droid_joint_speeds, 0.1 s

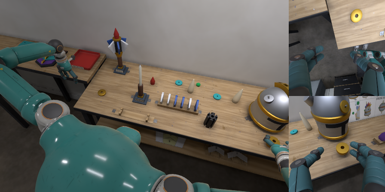R joints 74 86 -103 74 -99 -11 -61, 610 -575 131, 86 2 -51, 1 -100 -1, 67, tips 0 -43 146, 12 42 147, -12 42 147. L joints 94 115 -100 100 -75 72 -89, 332 574 198, 1 0 -100, 0 -100 0, 68, tips 0 43 146, 12 -42 147, -12 -42 147. Torso joints 471. Base. Camera -74 -215 948, 54 34 -77, 53 -85 0

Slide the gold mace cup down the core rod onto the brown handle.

[-0.19, -0.41, -0.18, -0.59, -0.24, -0.35, 0.41, 0.46, 0.000, 0.000, 0.000, 0.000, 0.000, 0.000, 0.000, 0.000, 0.000, 0.00, 0.01, 0.00, 0.01, 0.00, 0.00, 0.00, 0.46, 0.000, 0.000, 0.000, 0.000, 0.000, 0.000, 0.000, 0.000, 0.000, 0.000, 0.000, 0.000, 0.00]
